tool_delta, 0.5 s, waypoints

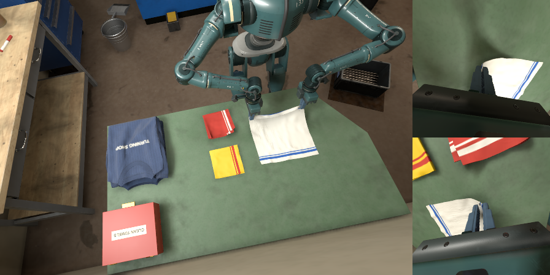R 152 968 512, 3 98 -19, -16 20 97, 9. L 413 968 561, 3 98 -18, 16 -19 -97, 2. Base. Camera 1843, -7 92 38, 100 8 0

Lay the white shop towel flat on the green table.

R500576533495500500497 L500425533505500501498 B500500500
